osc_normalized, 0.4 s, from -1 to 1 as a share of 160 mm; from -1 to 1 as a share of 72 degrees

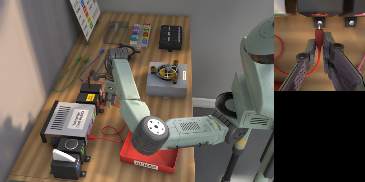R 708 -136 65, 19 0 -98, -2 -100 0, 12. Base. Camera 482 786 960, 8 -74 -66, -99 -11 0

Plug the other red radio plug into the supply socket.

[0.056, 0.000, 0.008, 0.000, 0.000, 0.000, 1.00, 0.000, 0.000, 0.000]
